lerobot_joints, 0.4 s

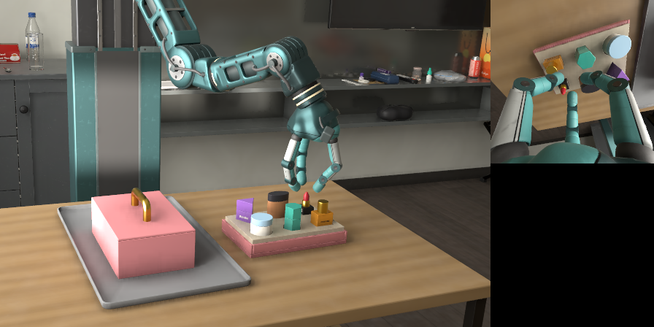R joints -24 34 76 14 -75 157, 558 230 116, -3 -5 -100, -68 -73 6, 31, tips 0 -24 153, 21 12 152, -21 12 153. Torso joints 687. Base. Camera 1623 -352 514, -88 38 -29, 38 92 5
{"j1.pos": -23.6, "j2.pos": 33.6, "j3.pos": 75.9, "j4.pos": 13.6, "j5.pos": -75.3, "j6.pos": 156.7, "grip.pos": 21, "thumb_x.pos": 0.0, "thumb_y.pos": -24.1, "thumb_z.pos": 152.6, "index_x.pos": 20.5, "index_y.pos": 11.8, "index_z.pos": 152.3, "middle_x.pos": -20.6, "middle_y.pos": 11.9, "middle_z.pos": 152.7, "t1.pos": 687.0, "forward.pos": 0.0, "left.pos": 0.0, "turn_left.pos": 0.0}

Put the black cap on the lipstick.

{"j1.pos": -14.6, "j2.pos": 15.3, "j3.pos": 103.5, "j4.pos": 21.0, "j5.pos": -81.6, "j6.pos": 142.6, "grip.pos": 28, "thumb_x.pos": 0.0, "thumb_y.pos": -29.3, "thumb_z.pos": 152.6, "index_x.pos": 25.6, "index_y.pos": 14.3, "index_z.pos": 152.4, "middle_x.pos": -25.7, "middle_y.pos": 14.4, "middle_z.pos": 152.7, "t1.pos": 687.0, "forward.pos": -0.2, "left.pos": 0.0, "turn_left.pos": 0.0}
